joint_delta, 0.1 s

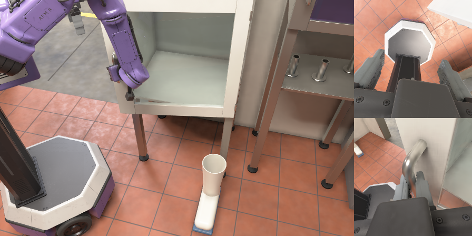R joints 133 15 -4 123 88 -70 -148, 377 -116 785, -3 89 -45, 100 3 0, 14. L joints 127 24 79 124 94 91 -116, 304 6 923, 1 0 -100, -4 -100 0, 94. Torso joints 619. Camera 141 -1016 1449, 33 61 -72, 87 -49 -2

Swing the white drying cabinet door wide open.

R508524406485411406516486
